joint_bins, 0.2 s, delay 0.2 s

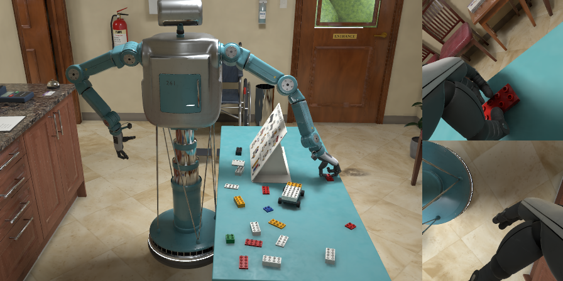R joints -14 74 -61 118 -138 46 -96, -3 -303 767, -73 41 -55, 45 -33 -83, 96, tips 15 -12 123, 21 106 124, 4 106 125. L joints 30 66 -94 48 49 -30 128, 214 725 724, 0 0 -100, 10 -99 0, 10, tips 17 -29 106, 17 -65 108, 6 -44 74. Torso joints 387. Base. Camera 2030 244 1707, -91 -5 -40, -5 100 0

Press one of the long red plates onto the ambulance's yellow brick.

128 128 128 128 128 128 128 255 128 128 128 128 128 128 128 128 128 128 129 128 129 127 127 129 24 128 130 127 128 126 127 128 128 128 128 128 128 128
